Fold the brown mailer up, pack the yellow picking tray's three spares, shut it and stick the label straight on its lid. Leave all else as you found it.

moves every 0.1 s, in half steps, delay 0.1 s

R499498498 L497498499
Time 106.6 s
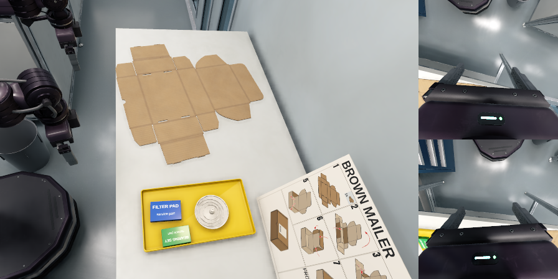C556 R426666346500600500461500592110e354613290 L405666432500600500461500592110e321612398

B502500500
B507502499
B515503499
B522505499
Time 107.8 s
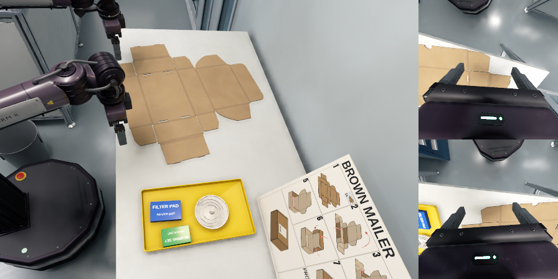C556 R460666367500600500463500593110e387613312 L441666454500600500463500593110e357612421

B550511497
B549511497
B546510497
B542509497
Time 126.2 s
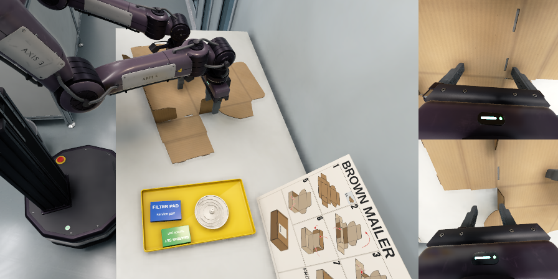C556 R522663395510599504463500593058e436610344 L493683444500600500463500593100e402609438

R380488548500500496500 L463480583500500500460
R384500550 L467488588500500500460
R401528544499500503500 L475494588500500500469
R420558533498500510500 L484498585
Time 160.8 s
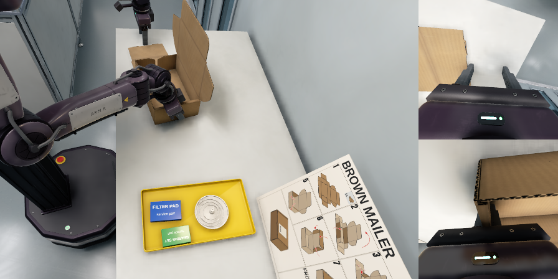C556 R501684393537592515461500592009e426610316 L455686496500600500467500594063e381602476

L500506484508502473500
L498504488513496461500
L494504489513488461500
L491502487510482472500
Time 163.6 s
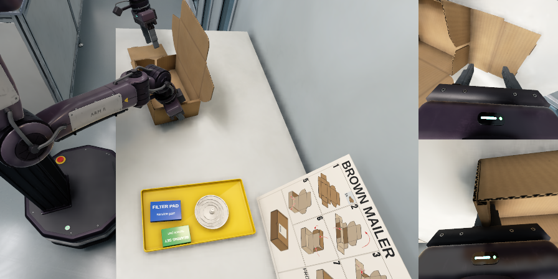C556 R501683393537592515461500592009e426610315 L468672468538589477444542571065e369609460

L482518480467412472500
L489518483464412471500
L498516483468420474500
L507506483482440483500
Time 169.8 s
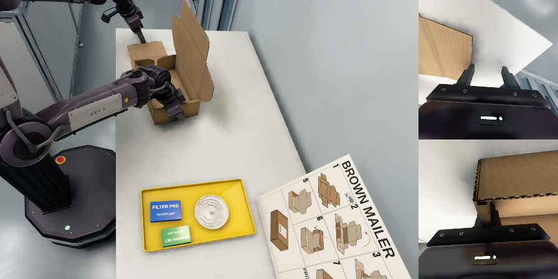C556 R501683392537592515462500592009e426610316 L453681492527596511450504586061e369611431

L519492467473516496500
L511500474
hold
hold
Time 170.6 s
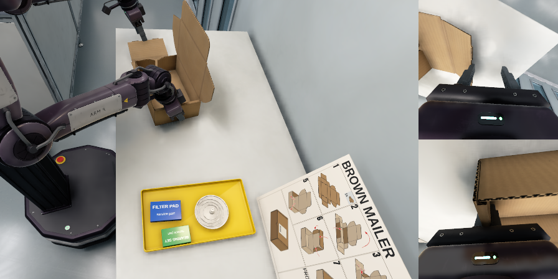C556 R501683392537592515462500592009e426610316 L454679490529596499455514588061e377612429

Le474502541
Le473500546
L508506480e473498551
Le473496555
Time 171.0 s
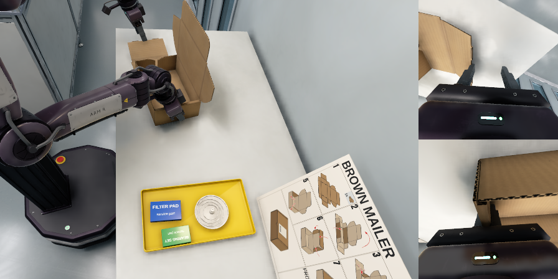C556 R501683392537592515462500592009e426610316 L454679490529596499455514588061e371612439

Le474494557
Le474490562
Le476486565
Le477482567
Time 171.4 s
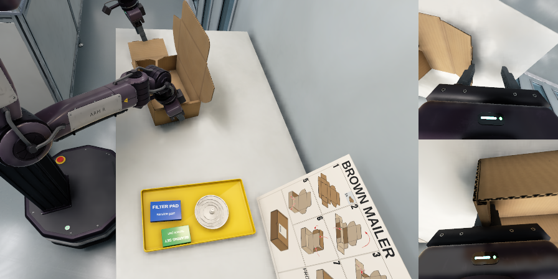C556 R501683392537592515462500592009e426610316 L455679490529596499455514588061e365610453

Le480478569
Le485474569
L507504478e489470569
L506500477490502498500e500478552
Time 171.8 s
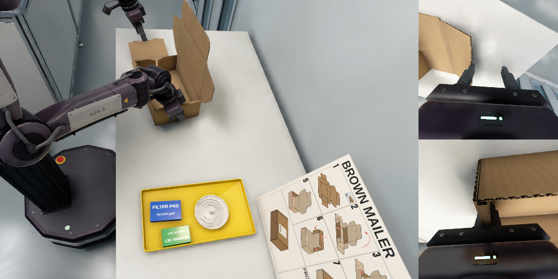C556 R501683392537592515462501593009e426610315 L455679490529596500455514588061e361605465

L509494475477500494500e511494521
L514492463475498495500
L523496449484498500500
L531504438490498503500
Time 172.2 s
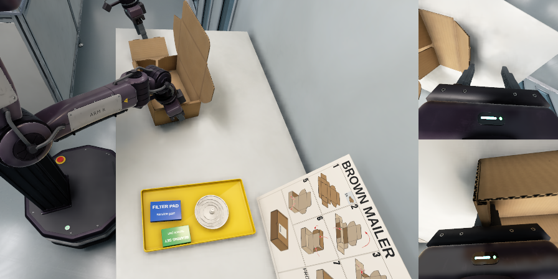C556 R501683392537592515462500593009e426610315 L457678485531594486455527585064e364603471

L533504442493498504500
L527512456498498505500
L520528482508498511500
L517538493512500514500
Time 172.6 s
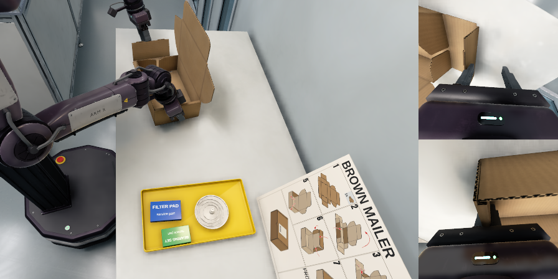C556 R501683392537592515463500593009e426610316 L462679477527595485453526584065e370605469

L517538498515500510500
hold
L502496492502498499500
L503484489494500497500
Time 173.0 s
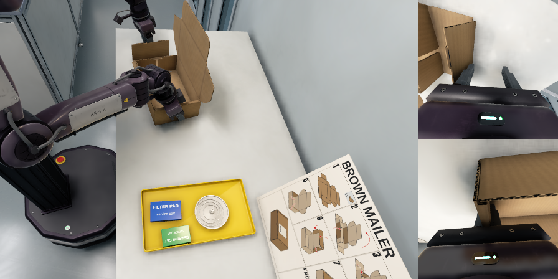C556 R501683392537592515462501593009e426610315 L464683477522597491452519585064e373606469

L506474486488500495500
L508468480487500493500
L511464474487500493500
L514464467487500493500
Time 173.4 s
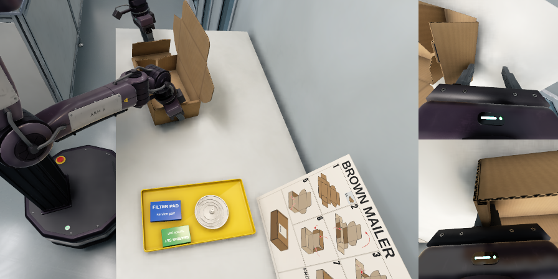C556 R501683392537592515462501593009e426610315 L465677474526595483453528583064e373606468

L516464462487500493500
L512476462484482488500
L498494467480448479500
L488510470472422474500
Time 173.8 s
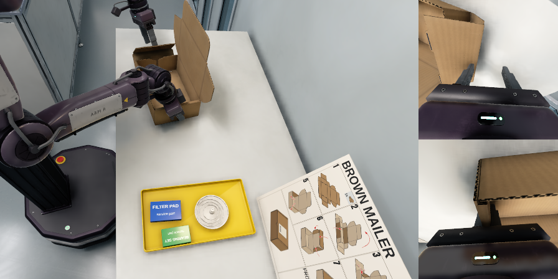C556 R501683392537592514463501593009e426610315 L467672468539589478442543569064e367608461

L485518476466410470500
L490520478465412473500
L498518476469424476500
L509508475484446486500
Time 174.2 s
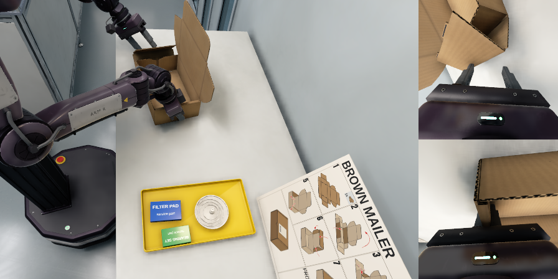C556 R501683392537592514463501593009e426610316 L464675464568573492428568510065e352607434

L517492477504470503500
L521480480519490515500
L523472479526498520500
L520468474527504522500
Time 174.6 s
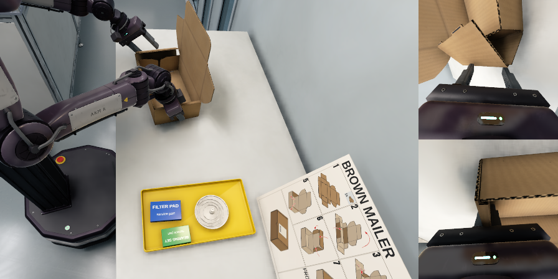C556 R501683392538592514464501593009e426610316 L468671460564576509423563507065e351606425

L518468466523512522500
L517476459521518518500
L519482456521524514500
L521492455519530515500
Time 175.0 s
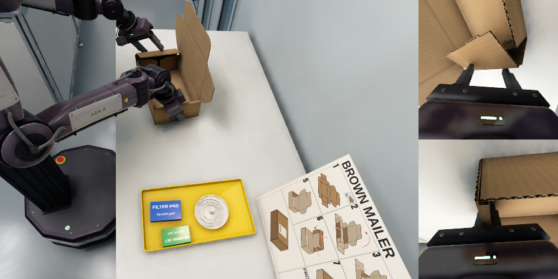C556 R501683392537592514463500593009e426610316 L472666452555582515418551524065e353607429

L520504457519534519500
L520518465523540522500
L519530472528548523500
L513538486528550523500
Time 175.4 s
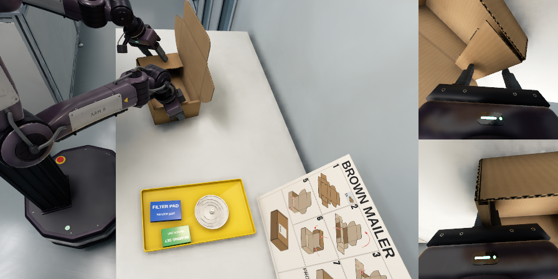C556 R501683392537592515462500593009e426610316 L477668443546587515425529559066e364611443

L506542506525550521500
L500542521520548521500
L494542523518544520500
L494536519516536512500
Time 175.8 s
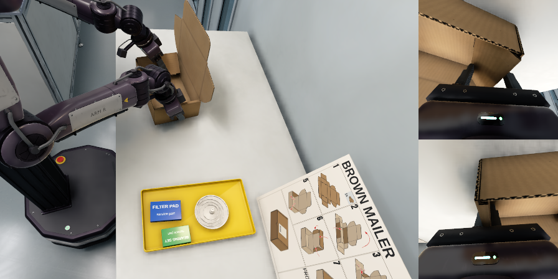C556 R501683393537592515462500592009e426610316 L478678446537592515449506586065e370611450

L494524514512524505500
L495514507507514501500
hold
hold
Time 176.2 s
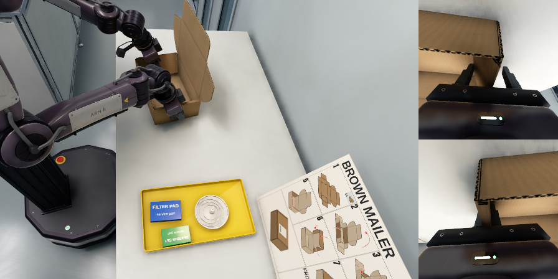C556 R501683393537592515462500592009e426610316 L477681448537591516461500592065e370611453

hold
L498500501500500500460
L498500501500500500460
L498500501500500500460
hold
L498500501500500500460
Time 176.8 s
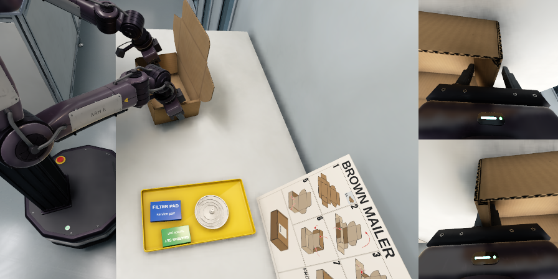C556 R501683393537592516461500592009e426610316 L477682447537591515461501592051e370611453

L499498507502498499460
L500498509502498499470
hold
hold
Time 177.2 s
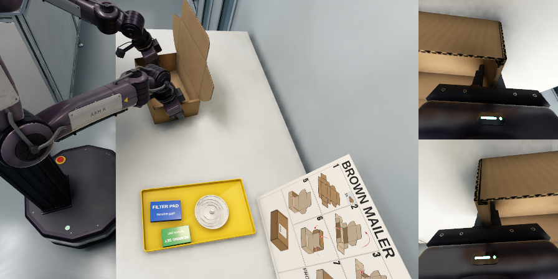C556 R500683393537592516461500592009e426610316 L477682448537592515461500592012e370611453

hold
L504498498
L507502496500502500495
L508504498
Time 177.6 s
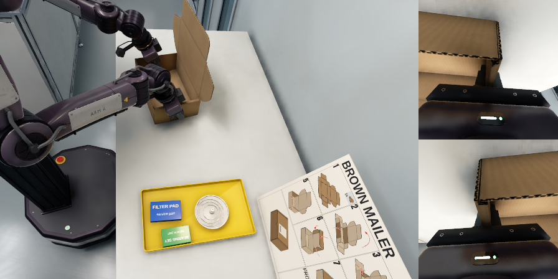C556 R501683393537592515462500593009e426610316 L477682448537592515462500592010e370611453

L505504497
L504504495502500499504
hold
L504504495
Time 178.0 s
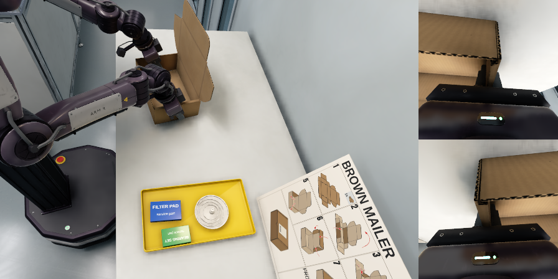C556 R501683393537592515462500593009e426610316 L477682449537592515462500593009e371611453

hold
hold
hold
hold
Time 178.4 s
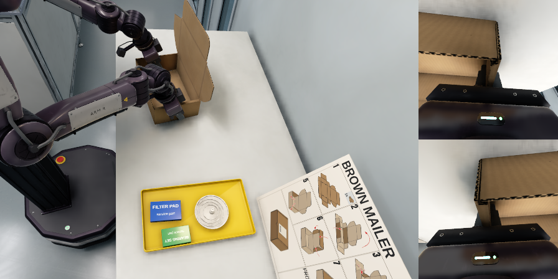C556 R501683393537592515462500593009e426610316 L477682449537592515462500593009e371611453

hold
L504514495
L504526495
L503534494
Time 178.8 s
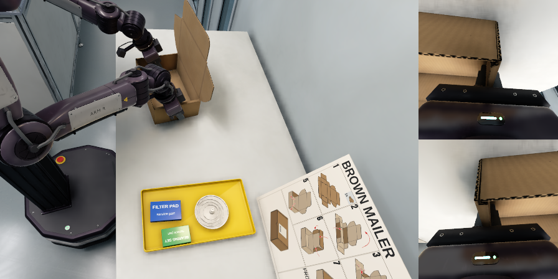C556 R501683393537592515462500593009e426610316 L478683449538591516462500593009e371611453

L502538495
L502540495
L502538495
hold
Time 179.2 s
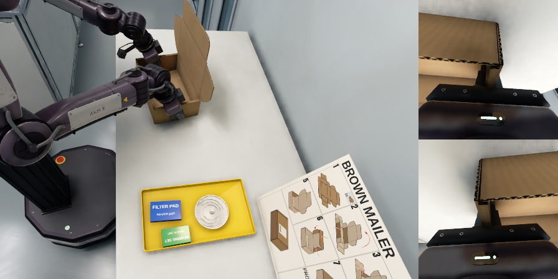C556 R501683393537592515462500593009e426610316 L478684449537592515462500592009e372611452

hold
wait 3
R496510497 L501522497
R495506498 L500510500
R495502498 L500504500
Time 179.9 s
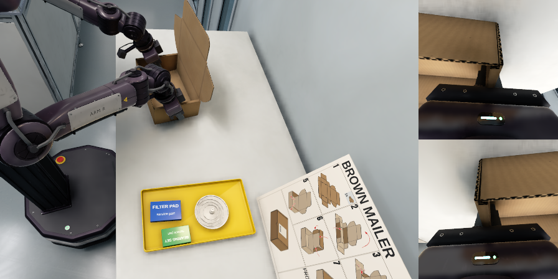C556 R501683393537592515462500593009e426610316 L478684449537592515462500593009e371611453

R494498497 L500500500
L500498500
R496498497
hold
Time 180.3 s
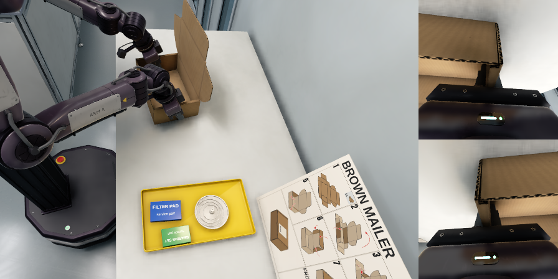C556 R500683393538591515463500593009e426610315 L478683448537591515463500593009e370611453

R497500499
L501502502500498500500 B500499499
B501492495
B502479486
B503465477
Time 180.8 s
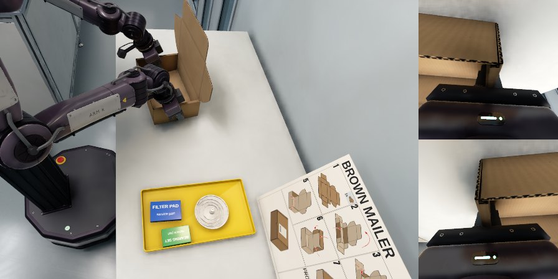C556 R501683390538591514464501593009e426610310 L479683446538592514464501593009e374611449

B504455471
B504451469
B504453470
B503461475
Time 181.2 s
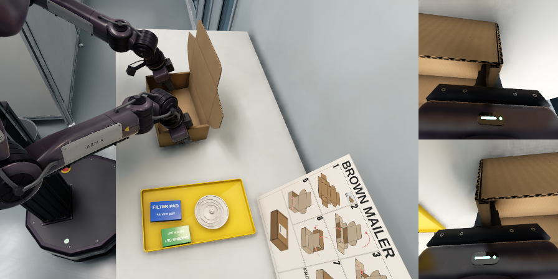C556 R510683360539591511472500596009e428610288 L494683418538592511472500596009e389611431

L494500510 B502473483
B501488492
hold
hold
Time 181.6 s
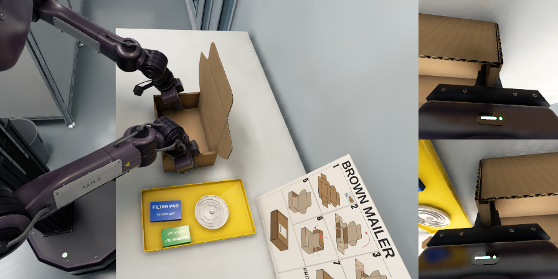C556 R513683345540591510476500597009e429610280 L499683403539592510476500597009e393611424

hold
hold
hold
hold
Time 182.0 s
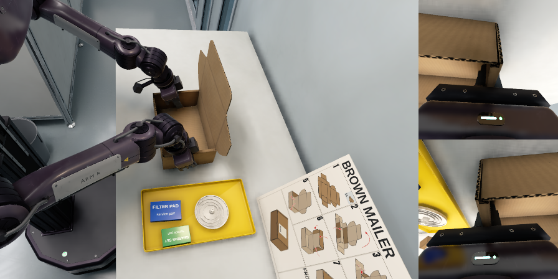C556 R513683347540591509476500597009e428610280 L498683405539592509476500597009e393611424

hold
hold
hold
R498496501500500500540 L498496501500500500531
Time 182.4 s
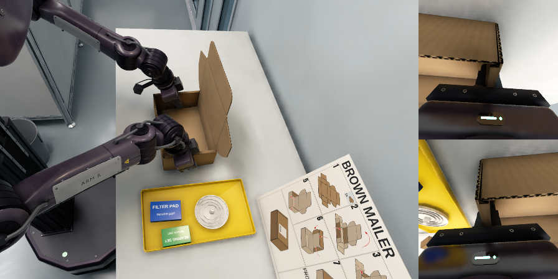C556 R513683346540591509476500597009e428610280 L499683405539592509476500597009e393611424

R498494501500500500540 L498494501
R500494500499500498540
R499494498499500498540 L497496499
R497494499500500500540 L499494498
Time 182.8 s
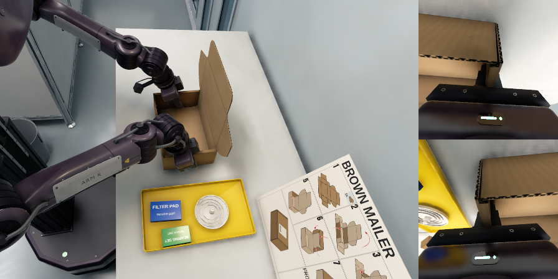C556 R513682346540591509477501597019e428610280 L499683405539592509477500597016e393611424

R496490500502500499540 L496490497
R488460499502500499540 L489458497
R479428495500500500540 L479424495
R475414495500502500540 L477410494501502497500
